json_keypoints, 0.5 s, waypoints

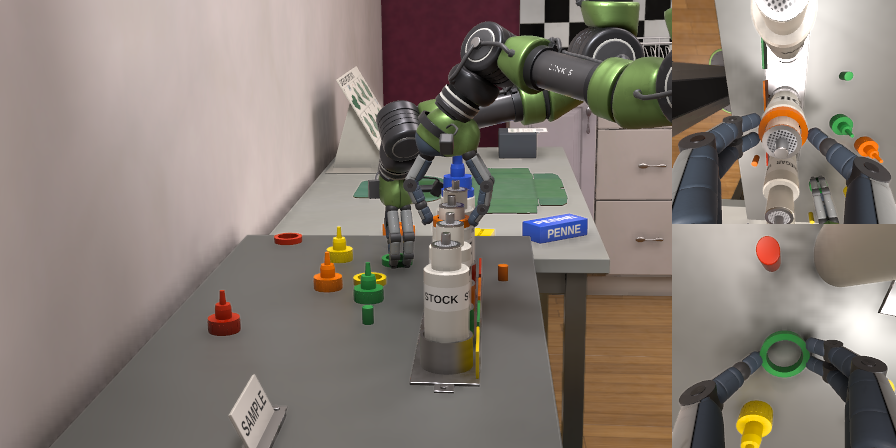R 426 -222 17, 0 1 -100, -27 96 1, 45, tips 0 -32 145, 12 31 147, -12 31 146. L 324 34 149, -3 0 -100, 100 -8 -3, 51, tips 0 34 145, 12 -34 147, -12 -34 147. Base. Camera 273 1463 483, 15 -96 -23, -99 -14 -3
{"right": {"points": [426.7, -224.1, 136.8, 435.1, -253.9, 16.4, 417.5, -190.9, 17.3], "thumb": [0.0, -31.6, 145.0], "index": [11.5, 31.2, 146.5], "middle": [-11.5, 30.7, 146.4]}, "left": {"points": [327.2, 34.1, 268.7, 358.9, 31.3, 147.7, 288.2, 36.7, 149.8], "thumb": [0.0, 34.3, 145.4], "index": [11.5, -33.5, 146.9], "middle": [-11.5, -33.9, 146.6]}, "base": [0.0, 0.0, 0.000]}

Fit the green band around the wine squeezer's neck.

{"right": {"points": [425.4, -198.0, 235.5, 434.1, -220.3, 115.2, 415.6, -172.8, 115.9], "thumb": [0.0, -18.5, 142.1], "index": [11.5, 20.9, 144.6], "middle": [-11.5, 21.6, 144.3]}, "left": {"points": [331.6, 53.3, 307.1, 369.7, 52.1, 185.9, 285.9, 54.1, 188.5], "thumb": [0.0, 41.3, 145.4], "index": [11.5, -39.5, 146.9], "middle": [-11.5, -39.9, 146.6]}, "base": [0.0, 0.1, 0.000]}
